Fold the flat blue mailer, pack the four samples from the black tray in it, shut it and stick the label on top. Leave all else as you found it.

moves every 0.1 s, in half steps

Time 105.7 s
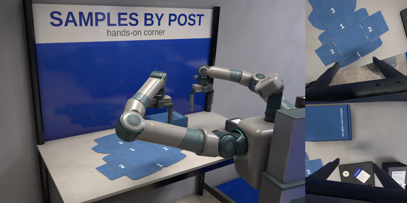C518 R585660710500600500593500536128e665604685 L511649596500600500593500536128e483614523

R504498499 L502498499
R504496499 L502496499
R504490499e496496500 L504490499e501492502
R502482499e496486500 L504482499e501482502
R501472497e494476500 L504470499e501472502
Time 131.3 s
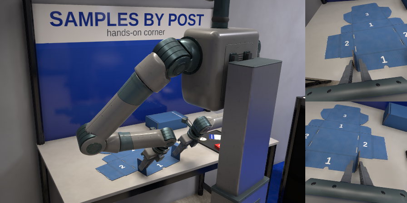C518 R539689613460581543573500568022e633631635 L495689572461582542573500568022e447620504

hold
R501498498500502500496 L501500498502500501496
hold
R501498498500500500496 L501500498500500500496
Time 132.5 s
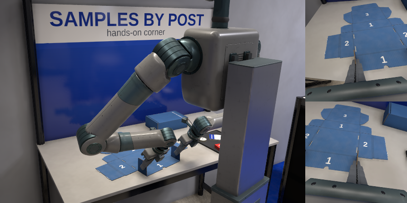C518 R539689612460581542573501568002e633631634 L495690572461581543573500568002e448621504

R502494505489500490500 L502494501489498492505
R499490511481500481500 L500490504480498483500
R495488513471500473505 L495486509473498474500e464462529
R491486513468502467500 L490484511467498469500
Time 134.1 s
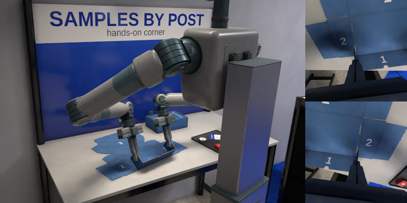C518 R531684622527592471573500568002e598618656 L487685581528591470573500568002e433600525

R486504518462500464500e405460522 L486502518463500467500
R487506516462500464500e402464509 L485504515465500468500
R487508516462500464500e394464500 L487506516465500468500
R488510514464500465500e385466491 L485508515465500468500
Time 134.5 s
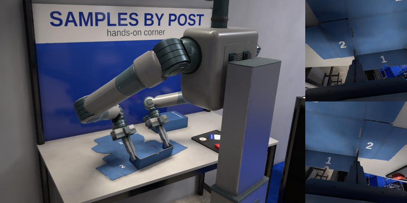C518 R528685625544576452573501568002e583612659 L484686584545575452573500568002e439602537

R488510514466500466500e379476472 L488510514467500469500
R489510512472500472500e392488461 L490508511471500473500
R494506506483500482500 L494504506
hold
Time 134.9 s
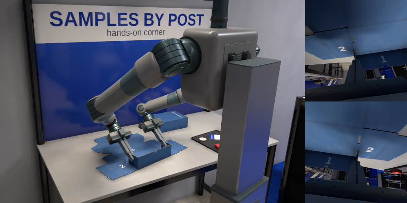C518 R526687627554560441573501568002e566609655 L482687586555559441573500568002e449605550

hold
hold
hold
hold
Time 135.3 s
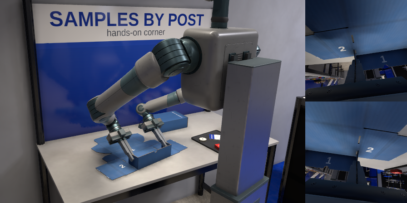C518 R526687627554560441573501568002e566609654 L483687586555560441573500568002e449605551

R501498498
Re494506499 Le496504503
Re499514506 L501496498e489510499
Re505522512 Le483518493
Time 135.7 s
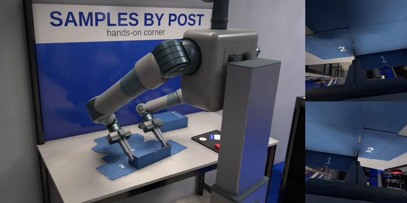C518 R526687627554560441573501568002e566610655 L482687586555560441573500568002e448606550

Re508528515 Le480522491
Re509532516 Le478526491
Re509534518 Le478530491
Re509536518 Le478532491
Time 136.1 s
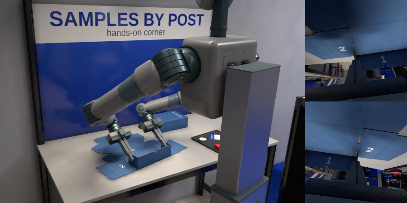C518 R526687627554560441573501568002e569615658 L482687586555560441573501568002e444610548

Re507536517 Le480532492
Re508534515 L503498499e481530492
Re504530514 Le485526494
Re502526510 Le488522498
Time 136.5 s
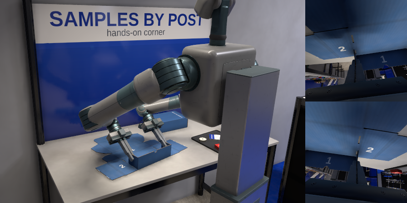C518 R526687627554560442573501568002e571620661 L482687586554560441573501568002e441615546

Re499520506 Le491518500
R503500499
hold
hold
hold
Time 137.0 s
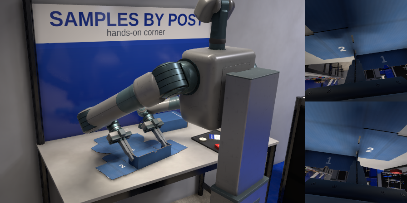C518 R526687627554560441573501568002e572623663 L482687586554560441573501568002e439617545

R501500498501500498528 L501500498500498500528
hold
L501500498
L501500498500500500500
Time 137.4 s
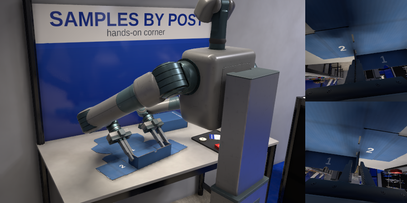C518 R526687627555560442573500568030e571623662 L482687586555560442573500569002e439617545

hold
R503498499
hold
hold
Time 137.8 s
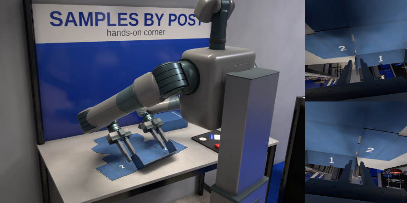C518 R526687627555560442573500568030e571623662 L482687586555560441573500569030e439617545

R499490502500500500511 L499492502500500500511
R491472509e486476513 L491472509e489474517
R482454522501500503500e481452528 L479454518504500502500e477448522
R474448541507502508500e481426544 L461446527510500507500e464422522
